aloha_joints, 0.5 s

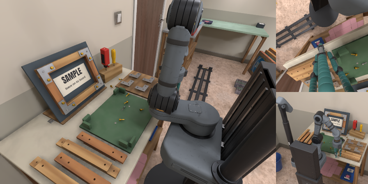R joints -17 101 2 139 -13 42 70, 229 -182 45, -1 -3 -100, -28 96 -3, 44. Torso joints 700. Base. Camera 124 487 582, 32 -72 -62, -89 -46 7
[-0.294, 1.756, 0.039, 2.433, -0.223, 0.740, 1.229, 0.34, 0.700, 0.000, 0.000, 0.000]

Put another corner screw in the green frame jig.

[-0.378, 1.863, 0.138, 2.383, -0.181, 0.717, 1.245, 0.34, 0.699, 0.000, 0.000, 0.000]
